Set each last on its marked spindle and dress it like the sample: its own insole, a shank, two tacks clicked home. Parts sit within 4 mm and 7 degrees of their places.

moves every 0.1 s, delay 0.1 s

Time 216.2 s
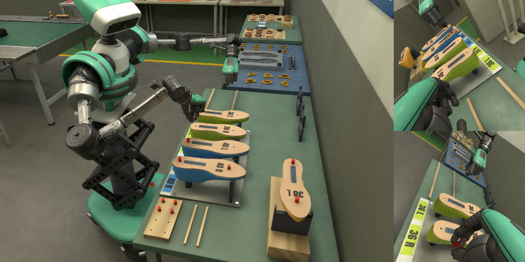C534 R491647497503600506554493584003t514538624i524556625m506556625r490543556l478542551e409634441 L532655582500600500524500597013t517473607i517434608m506457574r490460566l478461559e476622655

R511504551
R511504551
R511504550500501499500
R511504549
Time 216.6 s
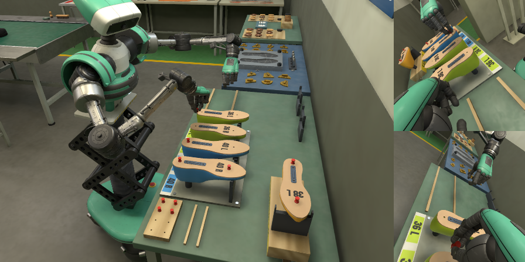C534 R495649518503600506554494584003t514538624i524556625m506556625r490543556l478542551e423639448 L532655582500600500524500597013t517473607i517434608m506457574r490460566l478461559e476622655

R509506544
R507509536
R505513522
R502514510
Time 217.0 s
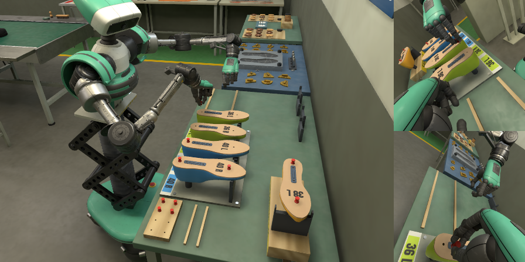C534 R499653538504600505554494584003t514538624i524556625m506556625r490543556l478542551e435643459 L532655583500600500524500597013t517473607i517434608m506457574r490460566l478461559e476622655

R500510503
hold
hold
hold
